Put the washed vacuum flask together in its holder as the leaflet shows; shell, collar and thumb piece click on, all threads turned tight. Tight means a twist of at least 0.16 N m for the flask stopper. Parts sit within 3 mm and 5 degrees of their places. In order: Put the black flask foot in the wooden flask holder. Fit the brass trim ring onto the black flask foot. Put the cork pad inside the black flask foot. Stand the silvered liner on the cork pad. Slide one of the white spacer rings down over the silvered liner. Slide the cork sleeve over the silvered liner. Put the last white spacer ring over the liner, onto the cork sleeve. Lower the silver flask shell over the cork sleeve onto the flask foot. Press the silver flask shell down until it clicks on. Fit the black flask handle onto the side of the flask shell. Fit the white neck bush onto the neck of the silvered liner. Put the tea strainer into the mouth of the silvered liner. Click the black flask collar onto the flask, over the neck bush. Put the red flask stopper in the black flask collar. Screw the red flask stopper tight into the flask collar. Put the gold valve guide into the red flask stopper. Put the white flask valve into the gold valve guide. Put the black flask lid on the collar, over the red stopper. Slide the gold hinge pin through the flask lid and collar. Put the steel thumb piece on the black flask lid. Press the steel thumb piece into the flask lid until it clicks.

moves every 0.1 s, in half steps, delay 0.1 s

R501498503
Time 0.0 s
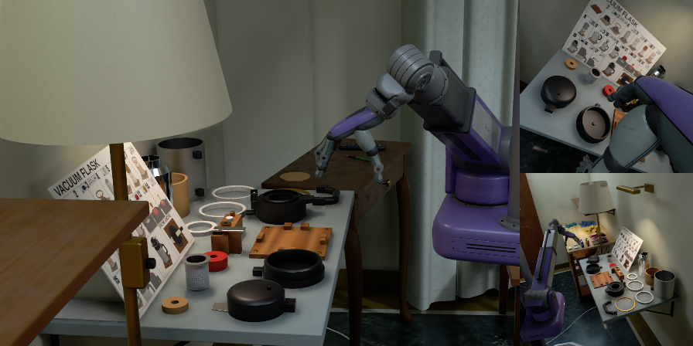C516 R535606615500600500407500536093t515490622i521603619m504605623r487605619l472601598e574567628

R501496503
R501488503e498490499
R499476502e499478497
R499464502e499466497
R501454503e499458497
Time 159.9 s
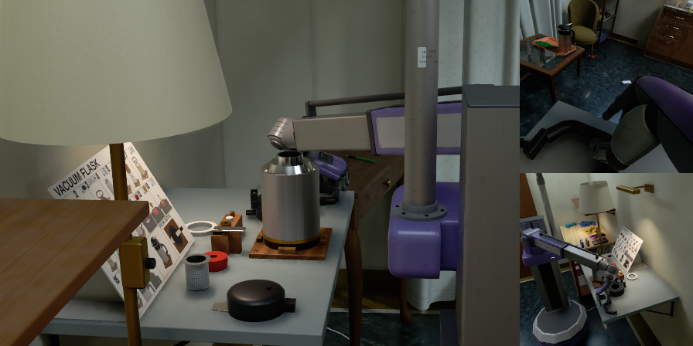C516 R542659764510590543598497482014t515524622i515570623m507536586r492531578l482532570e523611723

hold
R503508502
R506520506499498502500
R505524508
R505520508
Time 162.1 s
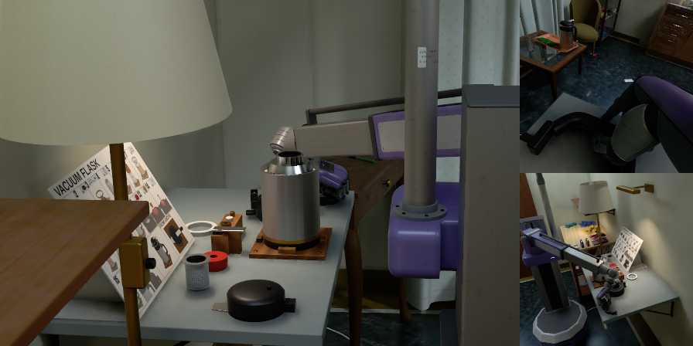C516 R543666766509590543599498483002t515532621i515564622m507535584r492531576l482531568e524616725

Rm500498496r500499496l502499496
Rm500499496r500499496
Rm500499496r500499496l501499496
Rm500499496r500499496
R501488498m500499496r500499496l500500497
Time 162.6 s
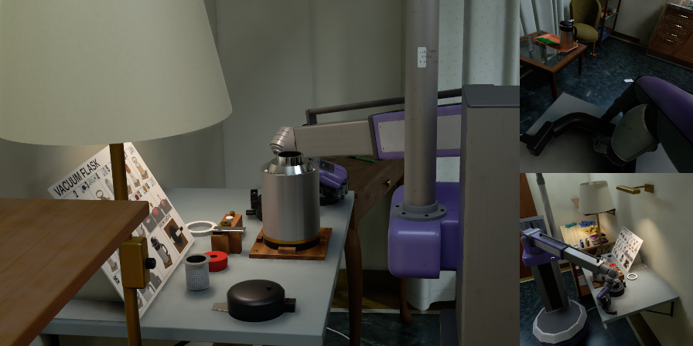C516 R543666766509590543599498483001t515532621i516563622m507533579r492529572l484530562e524616725

R501472498498500499500m500499496r500499496
R501456498492494495500
R500446500484486488500t502512496m500500496r500500496l500501499
R498442499477480483500
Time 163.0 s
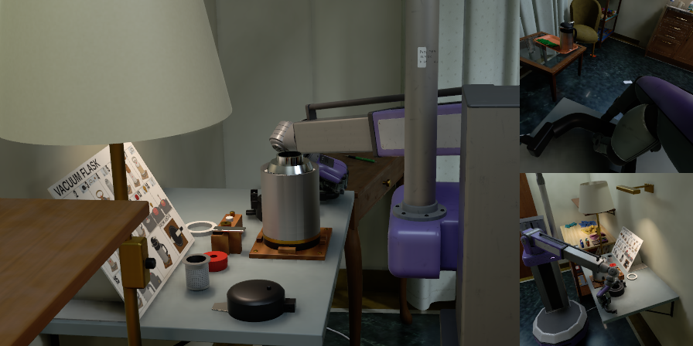C516 R543660766510591539599495486000t515532621i516563622m507532574r492528568l483530559e523610726

R493444493474478481500
R485450486474476481500m500501498r500500497l500501499
R479456477476476482500
R472462470474478481500
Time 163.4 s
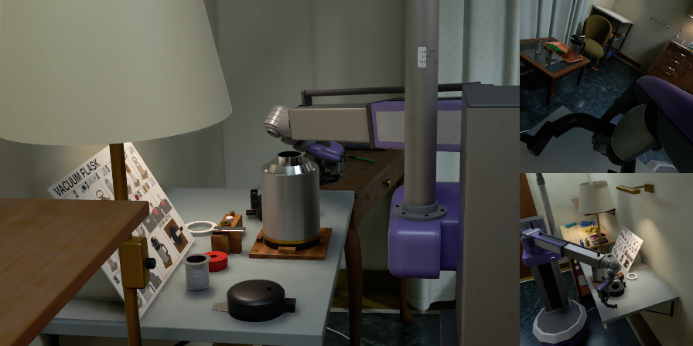C516 R542650765516595526598482502001t515532621i516563622m507532571r492528566l483531558e520604726

R469464466474478481500
R468464465474478481500
R466464464474476481500
R466466464473476483500
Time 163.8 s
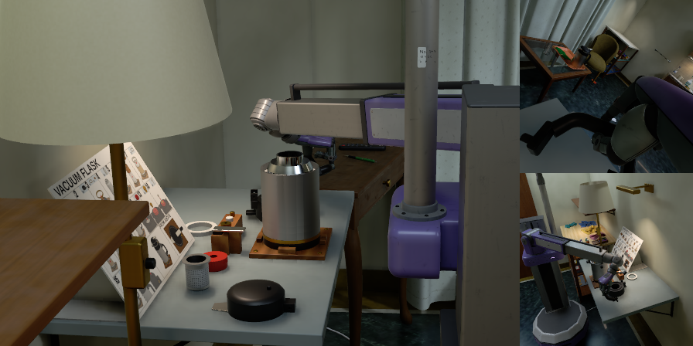C516 R535642757528596510592471525001t516532621i516563622m507533570r492528564l483531557e510598720

R464466463473476483500
R467466462474478481500
R466466464474478481500
R468468465474478481500
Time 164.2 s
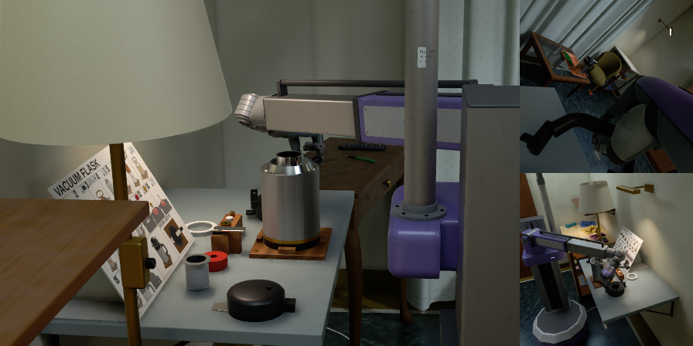C516 R528635749539592498582466546001t516532621i516563622m507533570r492528564l483531557e502594714

R466468464474478481500
R467468462474478481500
R465468461473476483500
R467468462473478483500
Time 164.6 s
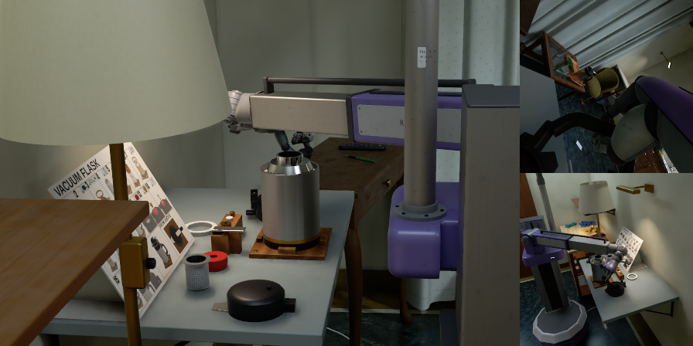C516 R522629743551585489570466562001t516532621i516563622m507533570r492528564l483531557e496592709

R467466462474478481500
R467466462474478481500
R467468462474476481500
R467470462474476481500
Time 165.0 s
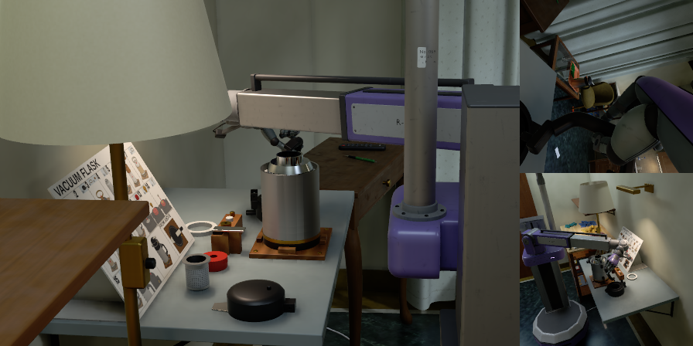C516 R514622734565574483552472580001t516532621i516563622m507533570r492528564l483531557e487588700

R467470462474478481500
R470474465473478483500
R473484468473478483500
R480502475476478482500
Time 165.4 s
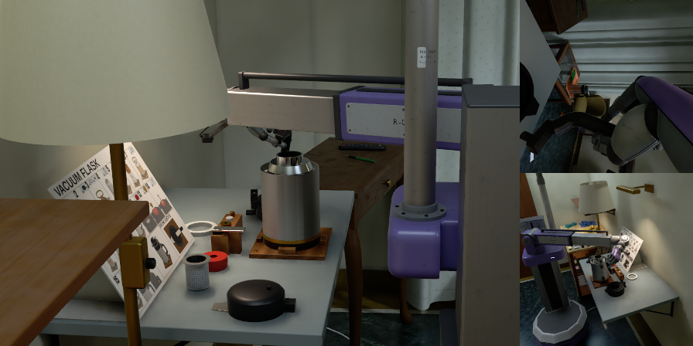C516 R508617728576562482537481591001t516532621i516563622m507533570r492528564l483531557e482586693

R486522484476478482500
R496536491475480484500
R507544493476482485500
R516538489483486489500
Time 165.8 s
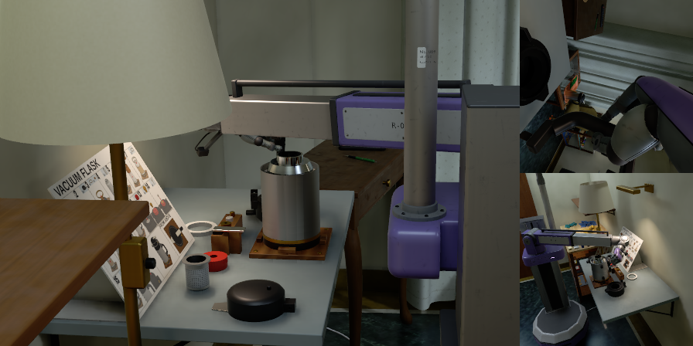C516 R506621724587548485519496598001t516532621i516563622m507533570r492528564l483531557e479593688

R530522483492492495500
R536508480
R539504480
R531506484
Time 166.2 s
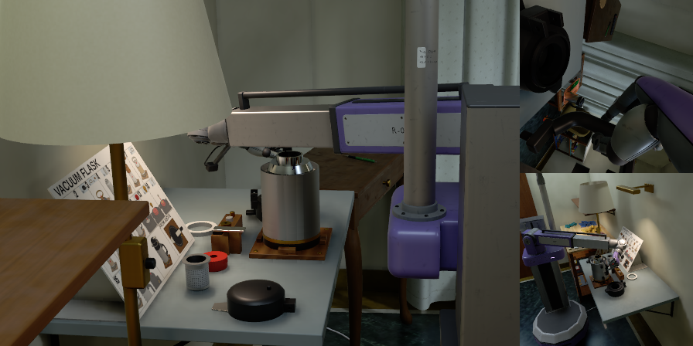C516 R510625721589543487514501599001t516532621i516563622m507533570r492528564l483531557e484596685

R519510493
R508510498
R503506499
hold
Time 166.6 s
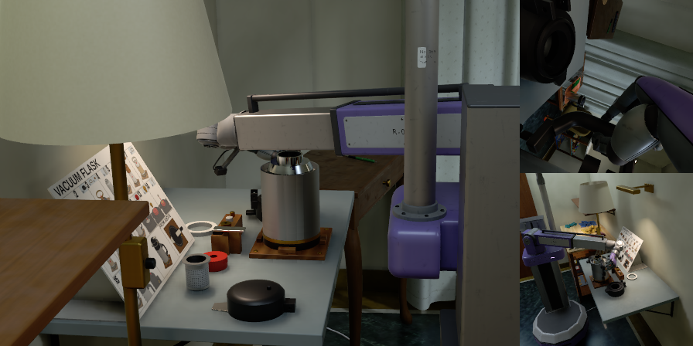C516 R515627720589543487514501599001t516532621i516563622m507533570r492528564l483531557e488598683

hold
hold
R504500498
R505504496
hold
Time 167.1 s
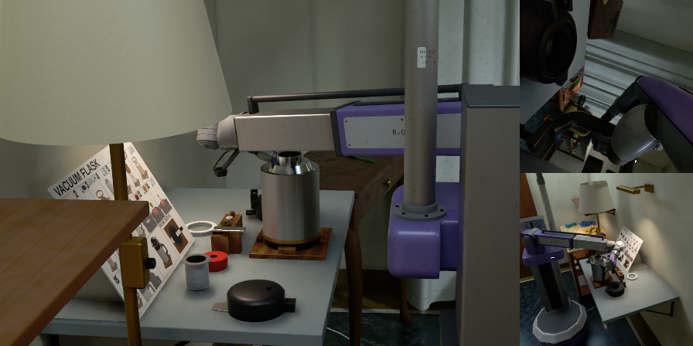C516 R515628719589544487514501599001t516532621i516563622m507533570r492528564l483531557e488598683

hold
Rt500511496r500501498
hold
hold
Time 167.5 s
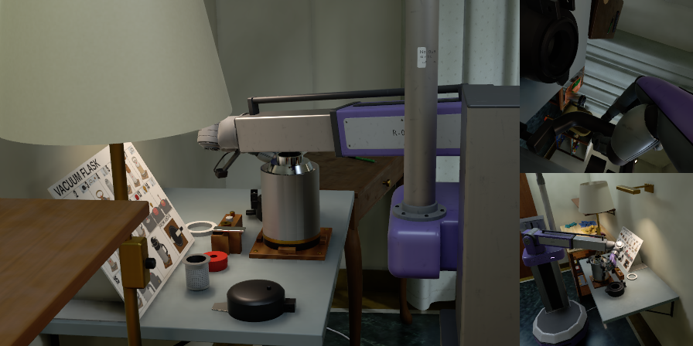C516 R515628719589544487514501599001t516532621i516563622m507533570r492529564l483531556e488599682

R503500499498498499500
R502502501
R500504500
R501506498503500499500
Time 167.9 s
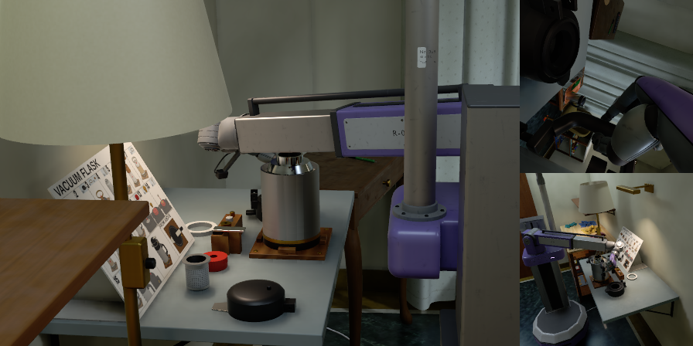C516 R515629719589543487513502599001t516532621i516563622m507533570r492529563l483531556e488600682

R502504497504500500500
R501500498506500499500
R501498498506500499500
R501500498506500499500
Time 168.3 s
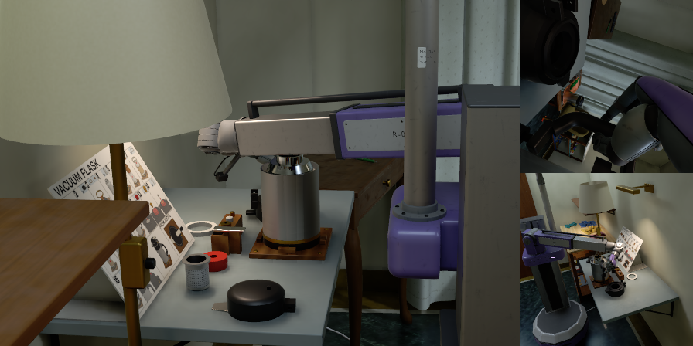C516 R515630719590543488513499599001t516532621i516563622m507533570r492529563l483531556e488601682

R503502499502500501500
R503502499496500502500
hold
hold
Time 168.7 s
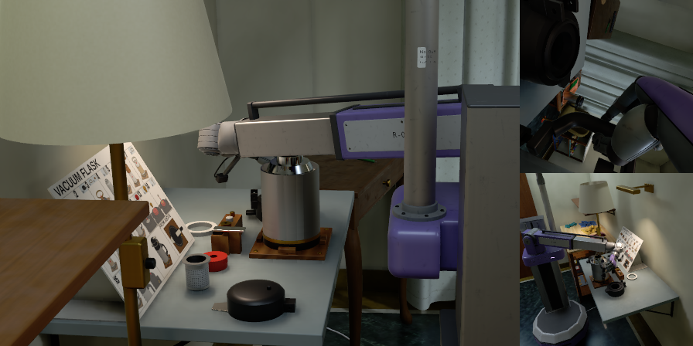C516 R515630719589543488513499599001t515532621i516563622m507533570r492529563l483531556e488601682

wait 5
R503504499498500499500
R503510499
R502512501497500501500
R502510501497500501500
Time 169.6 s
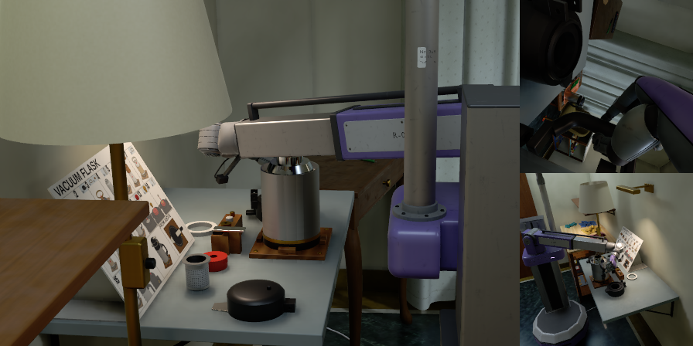C516 R515631719590543488514500599001t515532621i516563622m507533570r492529563l483531556e488602682

R503506499497500501500
hold
hold
hold
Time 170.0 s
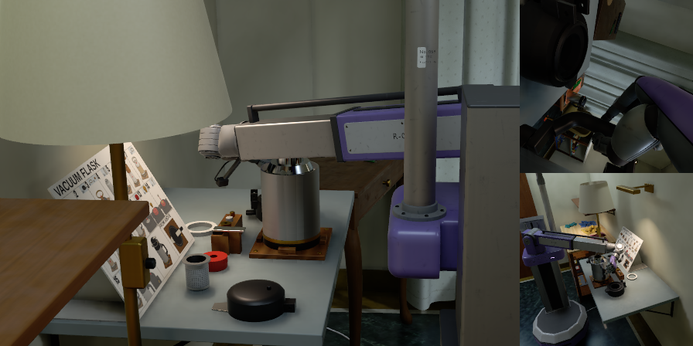C516 R515633719589543487514502599001t515532621i516563622m507533570r492529563l483531556e488603682

Rt501505499i501494499
Rt499500500i500501500r500500501
Rt500499500r500500501
Rr500500499
Rt500499500i500501500r500500499
Rt500499500
Rt500498500i500502500
hold
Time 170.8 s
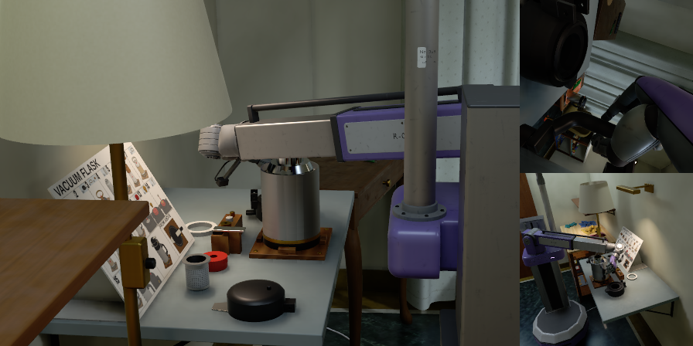C516 R515633719589543487514502599005t515529622i516566622m507533570r493529564l483531557e488603682

Rt500497500i500502500m500500503r500500503l500500502
Rt500497500i500502500m500500506r499501505l500500504
R496496500t500497500m500502511r499500506l500500509
R485490502i500502500m500502507l500499508
R473484504i499502500m500501504r500500506l500501508
R469480504m499501503r500500505l500502504
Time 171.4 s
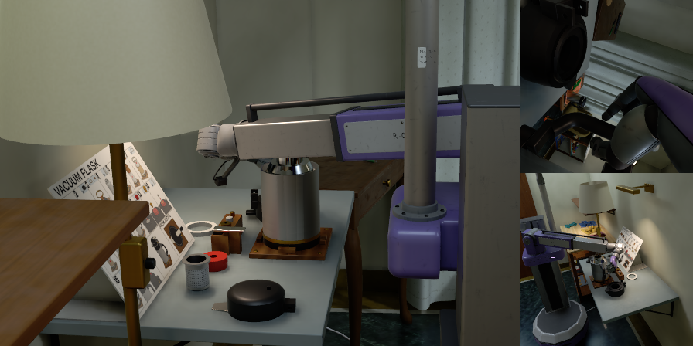C516 R514632719589543487514502599010t515526621i516569622m507534580r492529571l482531564e487603683

R475472503r500501503l500502504
R486456500m500501503r499501502
R494448498m500501503r499501502l500500503
R498450499m500501503r499501502l500500502
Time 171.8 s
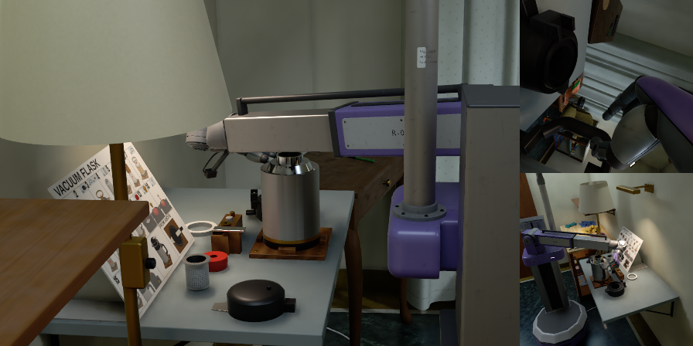C516 R508625720589543487514502599012t515526621i515570622m506535583r492530576l482532569e481595684

R500466500m500501503r500501501
R503484499
hold
R503498499m500500501
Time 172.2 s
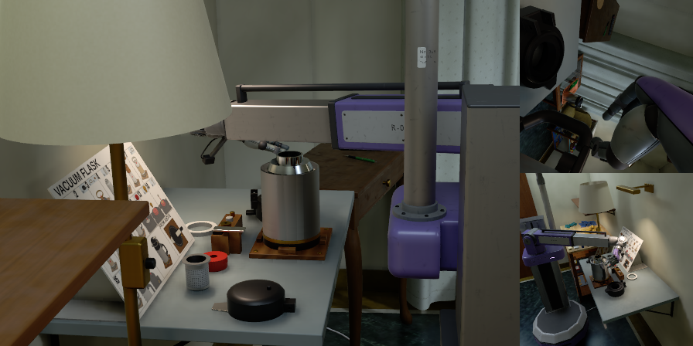C516 R508620720589543487513502599012t515526621i515570622m507536586r491531578l481532570e481592684

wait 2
Rt500496501i501505501m499502504
Rt499485503i502516501m498513520
Rt499474502i504525498m498533533
Rt500470500i507527496m500553531
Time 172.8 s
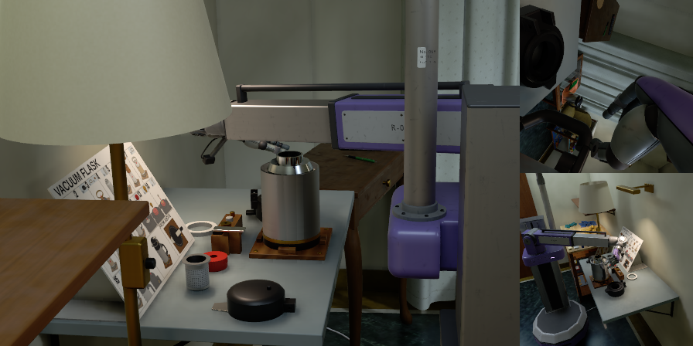C516 R508620720589543487513502599021t515521623i516576623m506539592r491531578l482532570e481592684

Rt500477498i506519496m501551518
Ri505510498m502536505
Rm501521500
hold
